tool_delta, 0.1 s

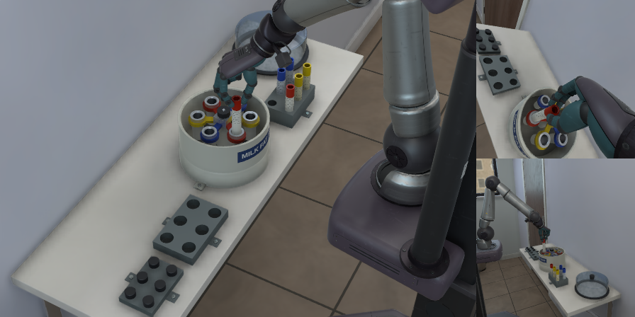R -8 1135 1322, -1 100 0, -99 -1 -11, 13, tips 15 31 124, 24 59 125, 6 60 125, -10 42 56, -22 42 51. Base. Camera 1365, 0 71 71, 100 0 0

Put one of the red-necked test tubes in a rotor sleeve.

R500499542500500500487t501511497i499494498m500493497r500500500l500500500 B500500500
